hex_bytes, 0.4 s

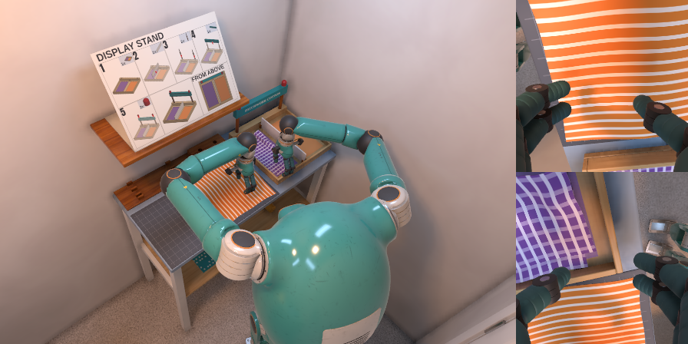R 196 1185 1003, 1 100 -1, 51 -1 -86, 59, tips 0 -39 145, 12 37 146, -12 38 147. L 43 1190 910, 1 100 0, -51 0 86, 59, tips 0 39 145, 12 -38 146, -12 -37 147. Base. Camera 1270, 7 77 63, 100 -8 0

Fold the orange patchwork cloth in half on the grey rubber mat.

80080080080080080086B80080080080080080080080080080080080080080080087380080080080080080080080080089D8ABA17
